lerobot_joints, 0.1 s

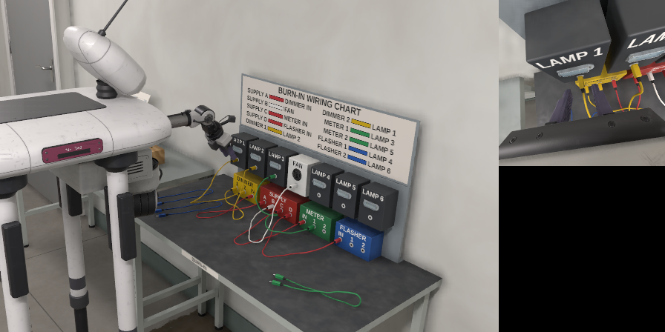R joints -77 100 88 83 -95 -58 -9, 845 332 185, 58 1 -81, 1 -100 0, 37. Torso joints 595. Camera -460 -1277 922, 62 70 -35, 76 -65 4
{"j1.pos": -76.8, "j2.pos": 100.4, "j3.pos": 88.3, "j4.pos": 82.9, "j5.pos": -94.9, "j6.pos": -57.9, "j7.pos": -8.8, "grip.pos": 33, "t1.pos": 595.5}

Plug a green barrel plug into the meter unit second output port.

{"j1.pos": -84.5, "j2.pos": 101.9, "j3.pos": 87.3, "j4.pos": 92.5, "j5.pos": -95.5, "j6.pos": -57.3, "j7.pos": -11.0, "grip.pos": 33, "t1.pos": 595.2}
